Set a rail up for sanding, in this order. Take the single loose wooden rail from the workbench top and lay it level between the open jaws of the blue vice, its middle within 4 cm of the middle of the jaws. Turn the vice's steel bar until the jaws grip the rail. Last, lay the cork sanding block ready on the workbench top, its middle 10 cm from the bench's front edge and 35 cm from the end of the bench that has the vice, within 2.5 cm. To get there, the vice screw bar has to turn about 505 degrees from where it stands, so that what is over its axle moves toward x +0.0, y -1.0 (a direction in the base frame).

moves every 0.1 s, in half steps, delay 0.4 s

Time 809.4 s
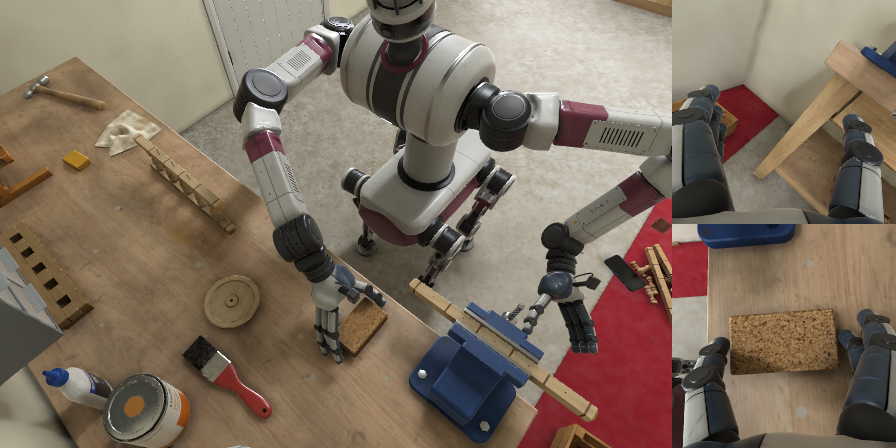C556 R501701320545579459433499425123t500428646i523584642m500570647r477584642e452636418 L611727320475520405409463517126t500576645i523426647m500425647r477426647e665647388

R462420538i500504497
R462426538
R468436533
R474450527
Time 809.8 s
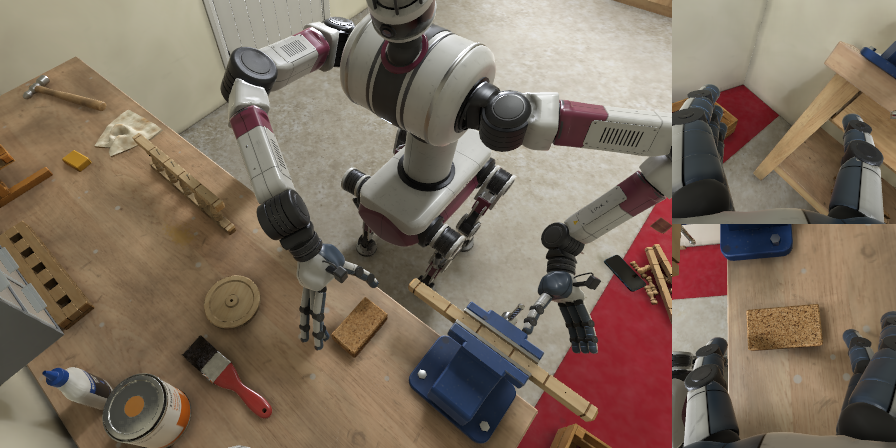C556 R495686325545579459433500426126t500426645i523598632m500572647r477601631e447627424 L611727320475520405409463517126t500576645i523426647m500425647r477426647e665647389

R486470515
hold
hold
hold
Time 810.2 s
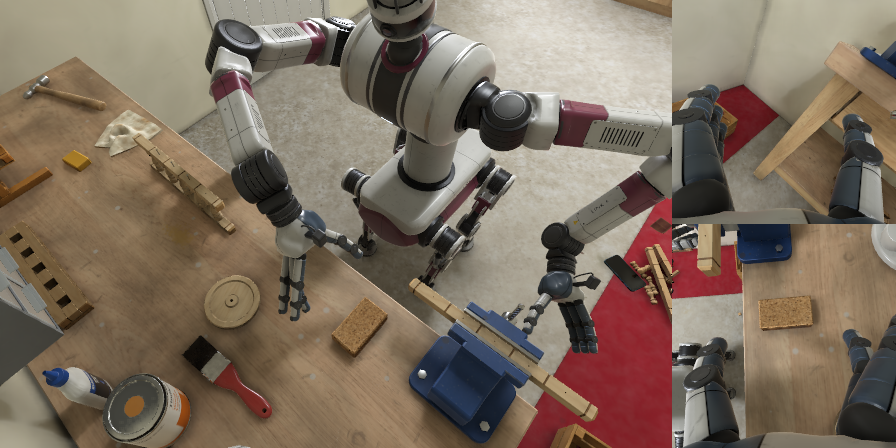C556 R488670333545579459433500426126t500426645i523603629m500572647r477603629e441618433 L611727320475520405409463517126t500576645i523426647m500425647r477426647e665647388

R500500500
hold
hold
hold
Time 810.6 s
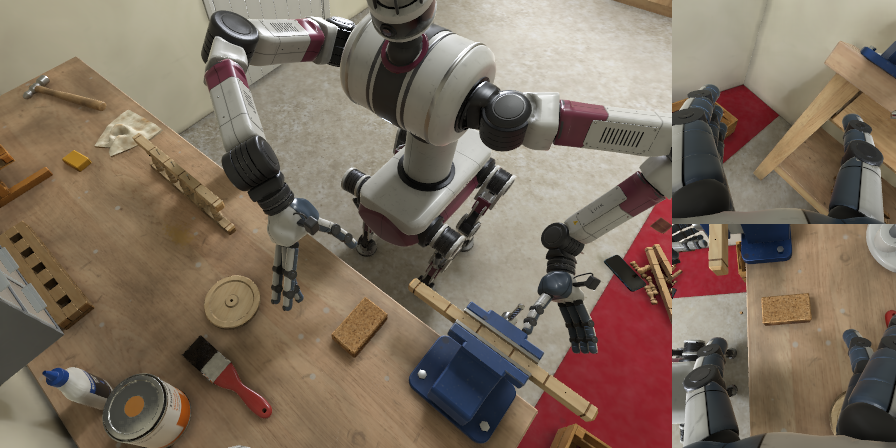C556 R486667335546579459433500426126t500427645i523603629m500572647r477603629e440616436 L611727320475520405409463517126t500576645i523426647m500425647r477426647e665647388

hold
hold
hold
hold
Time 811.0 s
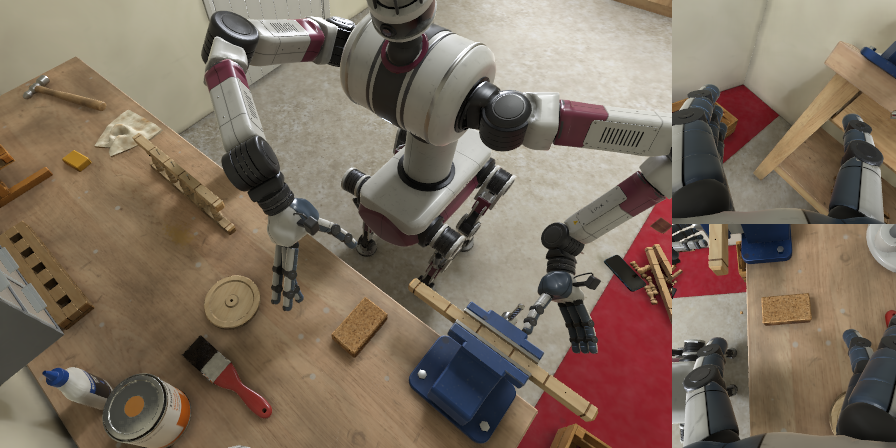C556 R486667335546579459433500425126t500427645i523603629m500572647r477603629e440616436 L611727320475520405409463517126t500576645i523426647m500425647r477426647e665647388

hold
hold
hold
hold
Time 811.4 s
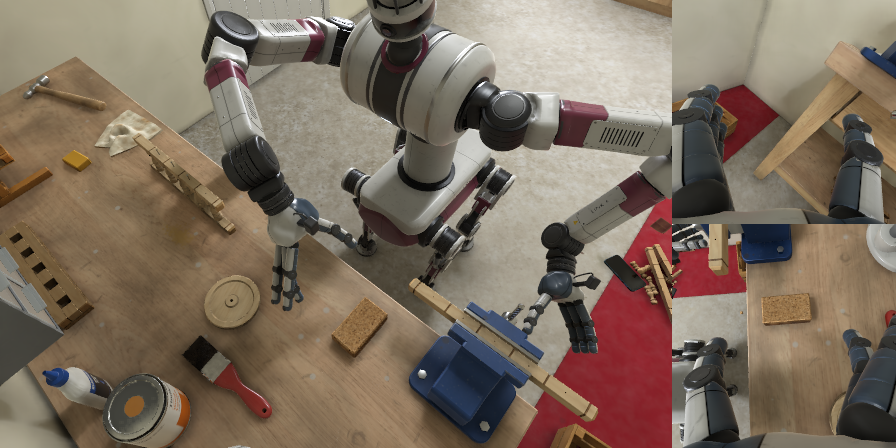C556 R486667335546579459433500425126t500427645i523603629m500572647r477603629e440616436 L611727320475520405409463517126t500576645i523426647m500425647r477426647e665647388

done
